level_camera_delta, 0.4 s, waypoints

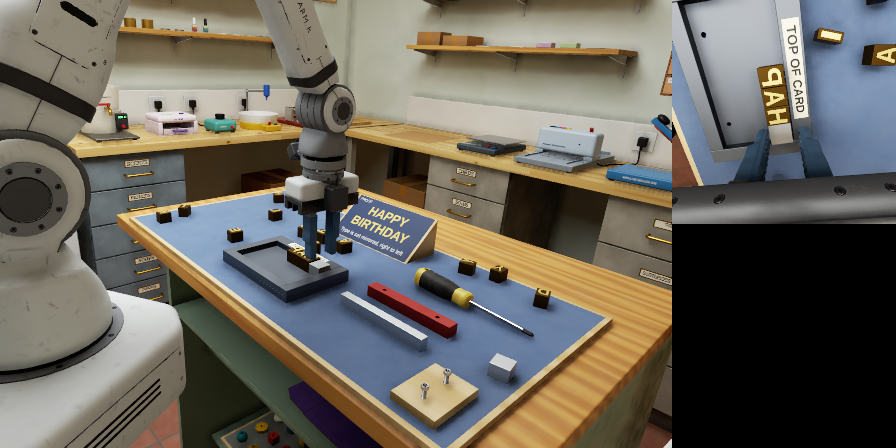R -11 295 708, 0 100 1, 79 -1 62, 29. Base. Camera 360, 2 33 94, 100 -5 0

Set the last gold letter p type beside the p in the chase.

R502484558500562500508 B500500500
